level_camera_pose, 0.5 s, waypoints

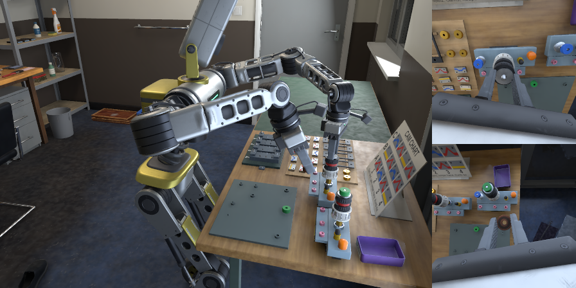R 226 423 760, 47 88 -3, -5 0 -100, 25. L 378 523 1019, 0 100 0, -53 0 -85, 30. Base. Camera 703, -1 43 90, 100 2 0
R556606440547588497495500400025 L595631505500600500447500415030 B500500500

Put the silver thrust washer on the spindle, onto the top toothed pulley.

R557606440547588497495500400013 L595632505500600500447500415020
